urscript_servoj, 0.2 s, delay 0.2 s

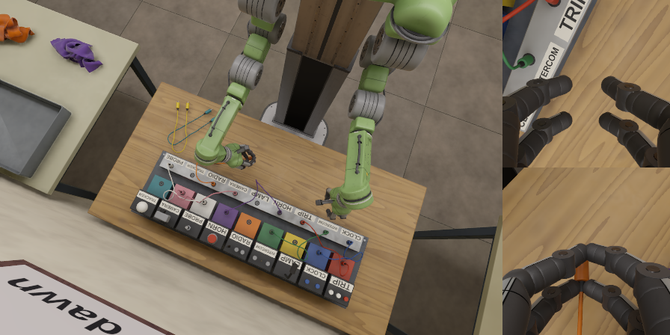R joints 3 -17 74 30 84 -141 19, 403 -100 91, -37 47 -80, 79 61 0, 0, tips 18 -4 146, 18 5 146, -18 4 146, -18 -13 147. L joints 10 -29 89 46 49 -133 67, 463 263 166, 0 0 -100, -88 -47 0, 24, tips 18 20 147, 18 -20 146, -18 -20 146, -18 20 147. Torso joints 785. Base. Camera 703 42 1237, -23 -10 -97, -41 91 0
servoj([0.0485, -0.2993, 1.2919, 0.5167, 1.4594, -2.4692, 0.3255]) # right
rq_move(255) # right
set_thumb([0.018, -0.004, 0.146]) # right
set_index([0.018, 0.005, 0.146]) # right
set_middle([-0.018, 0.004, 0.146]) # right
set_ring([-0.018, -0.013, 0.147]) # right
servoj([0.1720, -0.5087, 1.5551, 0.7979, 0.8599, -2.3256, 1.1780]) # left
rq_move(207) # left
set_thumb([0.018, 0.020, 0.147]) # left
set_index([0.018, -0.020, 0.146]) # left
set_middle([-0.018, -0.020, 0.146]) # left
set_ring([-0.018, 0.020, 0.147]) # left
set_torso([0.785])
set_base([0.000, 0.000, 0.0000])

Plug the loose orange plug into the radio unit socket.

servoj([-0.0383, -0.3217, 1.3656, 0.5864, 1.4074, -2.5094, 0.3994]) # right
set_thumb([0.018, 0.022, 0.130]) # right
set_index([0.018, -0.031, 0.120]) # right
set_middle([-0.018, -0.032, 0.119]) # right
set_ring([-0.018, 0.027, 0.121]) # right
set_index([0.018, -0.021, 0.146]) # left
set_middle([-0.018, -0.020, 0.147]) # left
set_base([0.000, 0.000, 0.0002])
